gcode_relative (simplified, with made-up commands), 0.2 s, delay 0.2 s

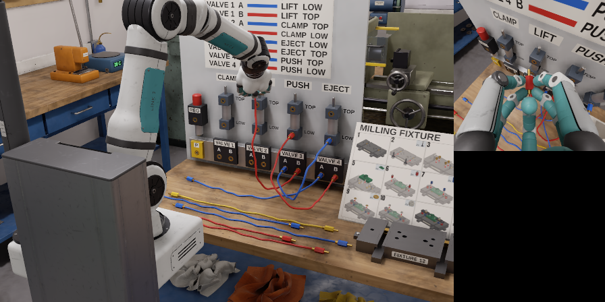R 710 26 352, 67 35 -65, -15 -79 -59, 22, tips 0 -25 147, 23 -7 147, 8 7 145, 12 -17 93, -9 -4 144. Base. Camera -719 -664 799, 81 45 -38, 47 -88 -3

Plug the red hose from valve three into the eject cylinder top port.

G91 G1 X3.1 Y-43.2 Z6.9 A-0.2 B0.6 C-5.4 S6.6
